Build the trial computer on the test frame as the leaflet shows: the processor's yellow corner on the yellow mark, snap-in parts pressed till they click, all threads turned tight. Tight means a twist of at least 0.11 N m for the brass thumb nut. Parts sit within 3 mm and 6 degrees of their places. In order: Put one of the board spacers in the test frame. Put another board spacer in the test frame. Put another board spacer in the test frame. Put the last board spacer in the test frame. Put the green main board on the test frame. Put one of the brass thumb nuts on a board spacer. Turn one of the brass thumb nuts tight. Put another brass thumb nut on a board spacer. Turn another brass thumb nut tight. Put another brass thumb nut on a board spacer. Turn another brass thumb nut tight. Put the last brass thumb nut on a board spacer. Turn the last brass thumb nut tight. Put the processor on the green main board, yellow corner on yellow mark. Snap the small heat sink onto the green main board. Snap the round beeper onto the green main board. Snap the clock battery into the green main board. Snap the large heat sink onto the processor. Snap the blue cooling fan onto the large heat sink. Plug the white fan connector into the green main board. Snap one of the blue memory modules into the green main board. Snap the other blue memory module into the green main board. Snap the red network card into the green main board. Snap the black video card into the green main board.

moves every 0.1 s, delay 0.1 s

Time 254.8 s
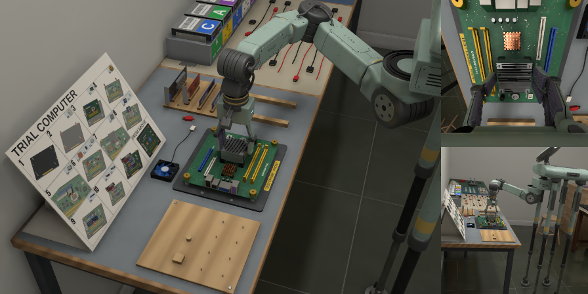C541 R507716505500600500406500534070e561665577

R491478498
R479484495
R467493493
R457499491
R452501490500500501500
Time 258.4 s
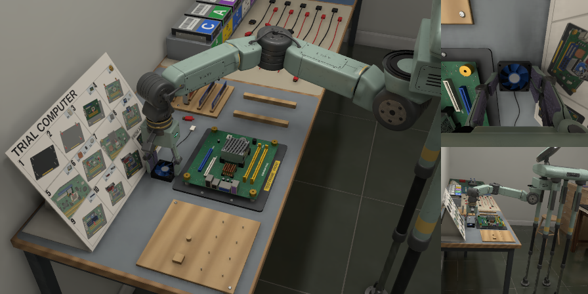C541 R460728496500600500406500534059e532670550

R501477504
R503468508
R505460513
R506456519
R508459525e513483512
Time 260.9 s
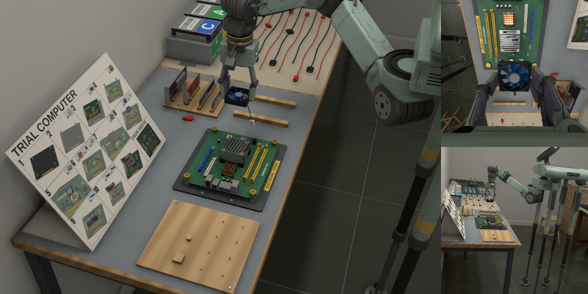C541 R511688520500600500406500534059e576648579

R493513467
R489513464
R490522471
R494529484
R498531494
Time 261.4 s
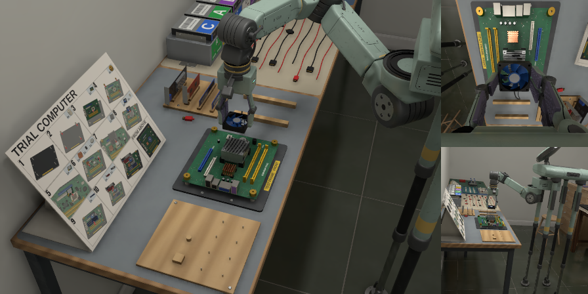C541 R507699505501600500406500534059e564650574

R501524499
R501515500
R501507500
hold
hold
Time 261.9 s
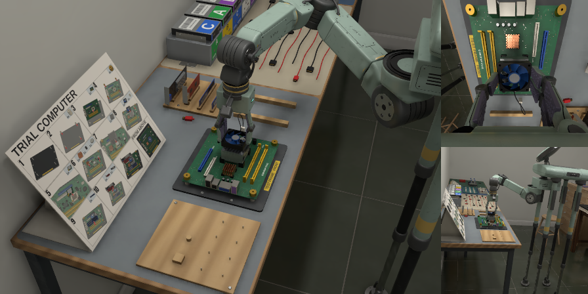C541 R507708505500600500406500534059e564653575

hold
R499503500500499501500
R499507500
R500512500
R500514500
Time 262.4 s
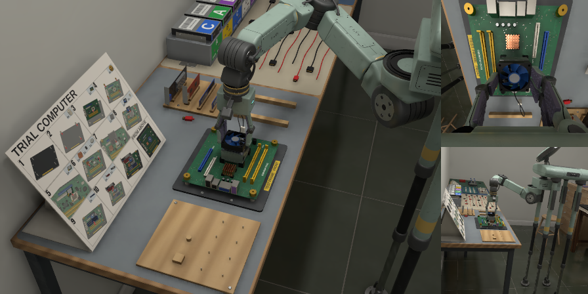C541 R507710505499600500406500533059e563654575

R500514500
R499513500
hold
R499514500
hold
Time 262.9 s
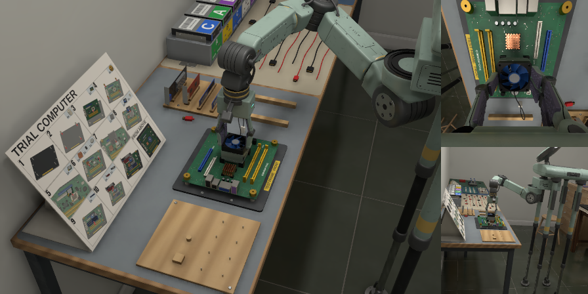C541 R507712505500600500406500533059e563655575

hold
R499506500
R499499500
R500497500
hold
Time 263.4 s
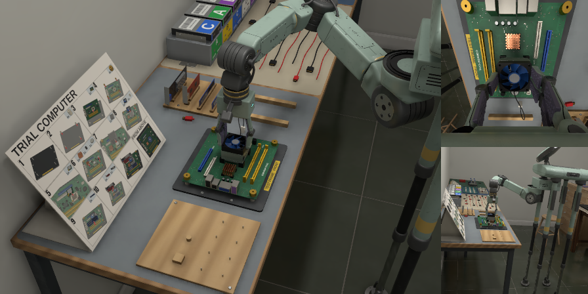C541 R507712505500600500406500533059e563655575

hold
R499498500500500501510
R499499500
hold
hold
hold
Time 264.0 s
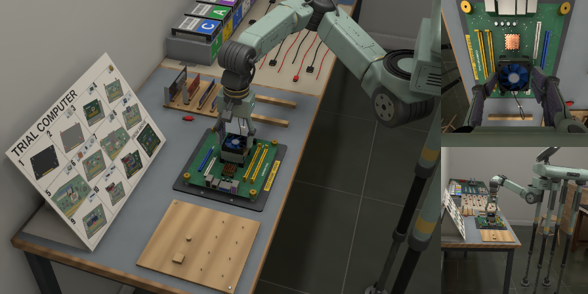C541 R507712505499600500406499533069e564655576

hold
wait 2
R500494500
R500488500
R501483502
R501483505499500500475
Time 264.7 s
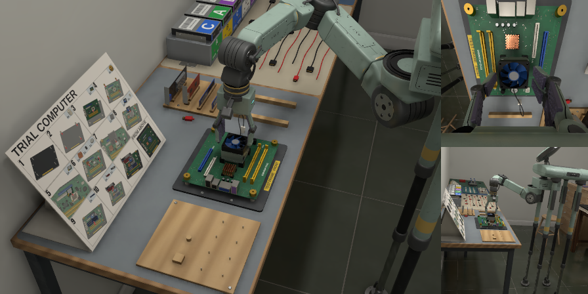C541 R507707505499600500406499533069e564653575

R502489513497500501500
R505496523495499501500
R508500536492499502500
R509500544490499503500
R509500549489499503500
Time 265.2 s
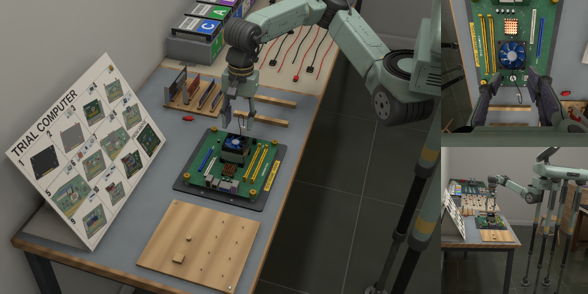C541 R510704519496599489405499532044e580660584

R509501549489498503500
R508503544490498503500
R508507538491499502500
R505515526494500501500
R503524514497500500500
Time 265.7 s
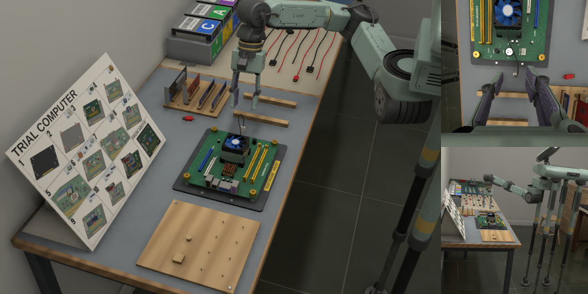C541 R514707541491595471405500530044e600675590

R501529505
R501529502
R500522500
R500513500
R500507500
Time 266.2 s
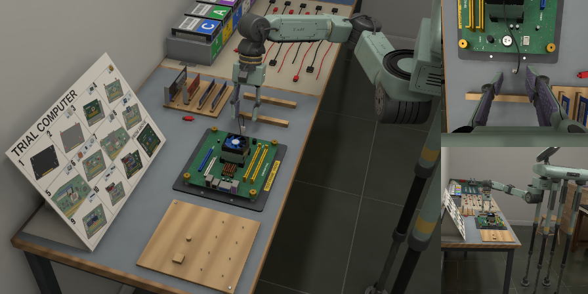C541 R515720542491595471405501530044e602682591

hold
hold
hold
R500501499500505500500
R500502499500510500500
R501503500500513499500
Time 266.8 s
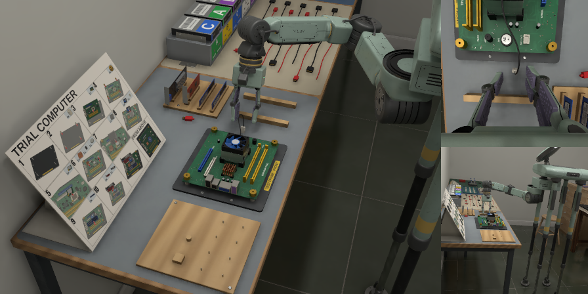C541 R515721542490595471406500534044e604682591

R501503500499515499500
R501503499499515499500
R501504499499512499500
R500506499500507500500
R499508499
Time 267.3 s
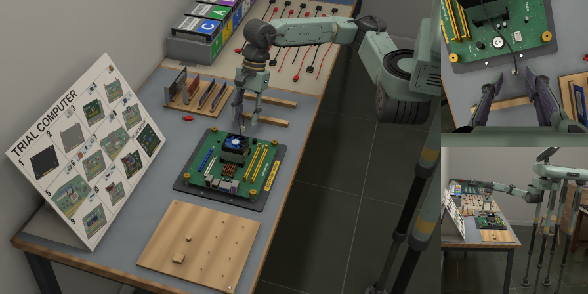C541 R515722541485595473417503555044e607682591

R499510498
R499510498
R500507498
R500502499
hold
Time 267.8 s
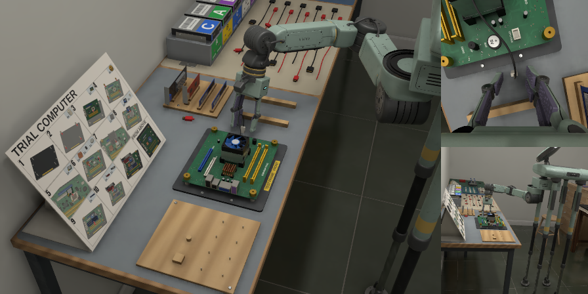C541 R515727541484595473417502556044e607684591

R500500500500500500460
R500500500500500500460
R500500500500500500460
R500500500500500500462
hold
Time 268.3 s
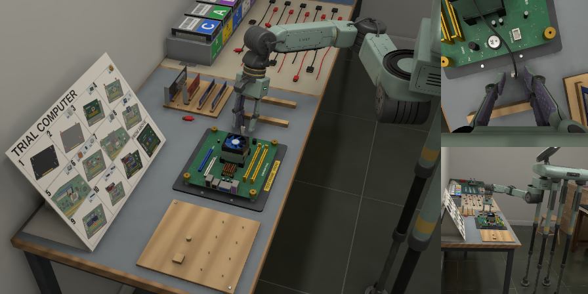C541 R515727541484595473417502556027e607684591

hold
hold
hold
hold
hold
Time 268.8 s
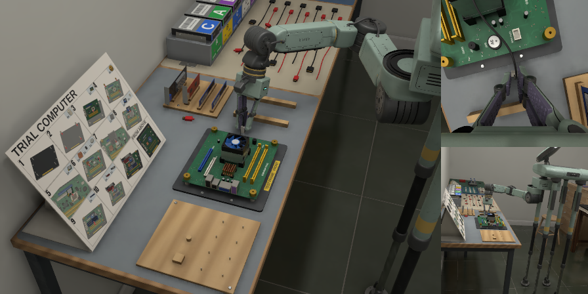C541 R515727541484595473417502556012e607684591

hold
hold
R500495500
R500490500
R500482500500499499500
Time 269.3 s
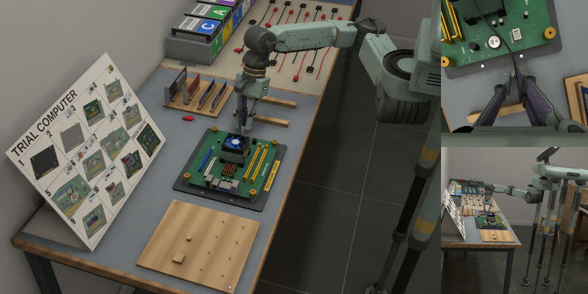C541 R515725541484595473417502556012e607683591

R499477499501497499500
R498480498503491499500
R496487497504486500500
R494495495507480500500
R492499493509474500500
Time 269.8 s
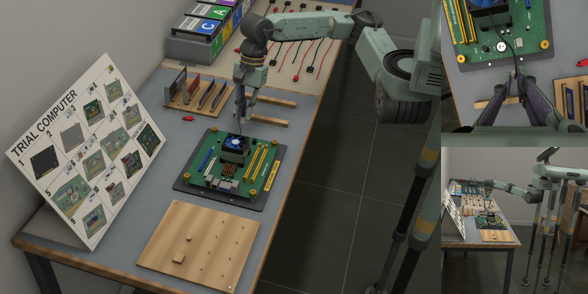C541 R514716540489596476410501543012e599676590

R490500491511466501500
R489500490513460503500
R487500488514456506500
R485500486514451509500
R485500486512451511500
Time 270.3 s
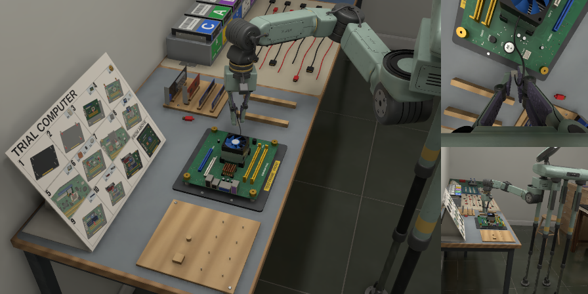C541 R507716534494600494404493474012e584671587

R486500487510454512500
R488500489506461512500
R490500491504467511500
R492500493502474509500
R494500494501480507500e505513502
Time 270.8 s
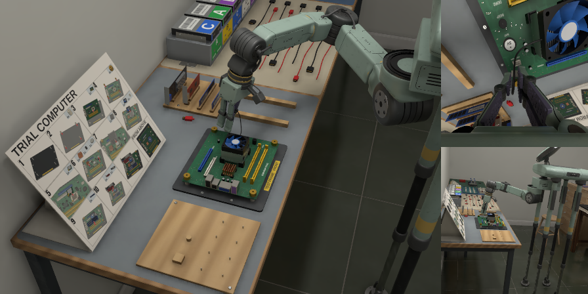C541 R501716528476597498449485416012e584675587

R496500496500485505500
R497500498500491503500
R499500499500496501500
hold
hold
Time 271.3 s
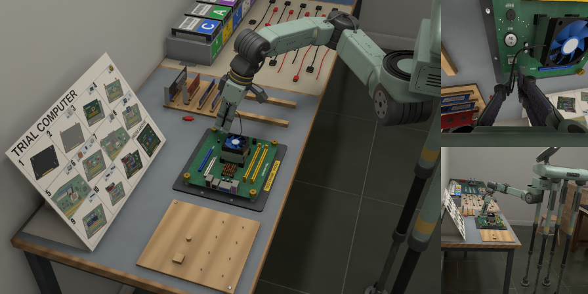C541 R499716527471595493467483407012e585678588

hold
R505500498
R509501496
R511502496499500500500
R509504497499500499500
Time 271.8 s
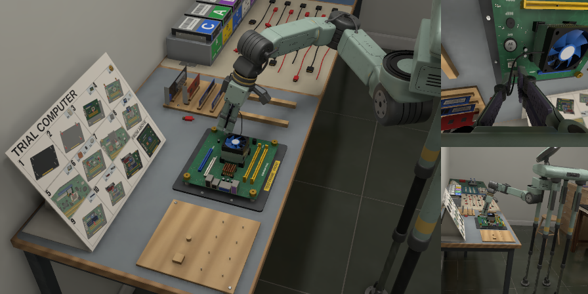C541 R502717526471595493467483407012e587679588

R505505498
R502506500
R501505501
R502502502
R503501502
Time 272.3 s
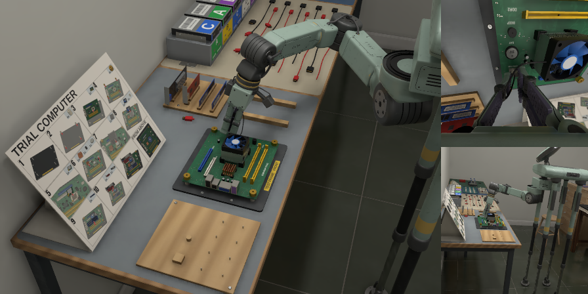C541 R504719525471596492467483407012e588680589

R502501502500500499500
R500502501501499492500
R498503500502498485500
R497503500503498481500
R497503499504499482500
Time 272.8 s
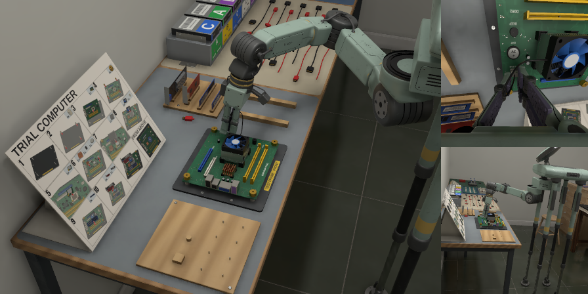C541 R503720526488599493466489407012e579676586

R497504499504499486500
R498505499504499489500
R498507499502499491500
R498509500499500492500e489494494
R499509500498500492500e493493496
